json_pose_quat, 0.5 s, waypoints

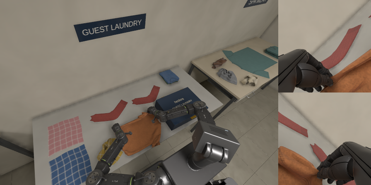R 558 -108 79, 34 3 -94, 94 9 34, 0, tips 13 37 105, 18 44 106, 3 40 106, -10 38 102, -23 39 92. L 558 210 66, 34 0 -94, -94 0 -34, 0, tips 14 -36 105, 19 -46 107, 3 -40 105, -11 -38 103, -23 -40 92. Base. Camera 86 314 1116, 54 -34 -77, -49 -87 5
{"right": {"position": [0.558, -0.108, 0.079], "rotation": [0.115, 0.662, 0.729, 0.127], "gripper": 0.000, "thumb": [0.013, 0.037, 0.105], "index": [0.018, 0.044, 0.106], "middle": [0.003, 0.040, 0.106], "ring": [-0.010, 0.038, 0.102], "little": [-0.023, 0.039, 0.092]}, "left": {"position": [0.558, 0.210, 0.066], "rotation": [0.124, -0.695, 0.697, -0.122], "gripper": 0.000, "thumb": [0.014, -0.036, 0.105], "index": [0.019, -0.046, 0.107], "middle": [0.003, -0.040, 0.105], "ring": [-0.011, -0.038, 0.103], "little": [-0.023, -0.040, 0.092]}, "base": [0.000, 0.000, 0.000]}

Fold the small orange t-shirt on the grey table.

{"right": {"position": [0.513, -0.105, 0.071], "rotation": [0.167, 0.656, 0.714, 0.180], "thumb": [0.021, 0.083, 0.071], "index": [0.015, 0.016, 0.090], "middle": [0.005, 0.025, 0.097], "ring": [-0.010, 0.039, 0.102], "little": [-0.023, 0.040, 0.092]}, "left": {"position": [0.523, 0.206, 0.059], "rotation": [0.177, -0.684, 0.686, -0.174], "thumb": [0.021, -0.084, 0.071], "index": [0.014, -0.014, 0.088], "middle": [0.005, -0.026, 0.096], "ring": [-0.011, -0.039, 0.102], "little": [-0.023, -0.041, 0.092]}, "base": [0.000, 0.000, -0.001]}
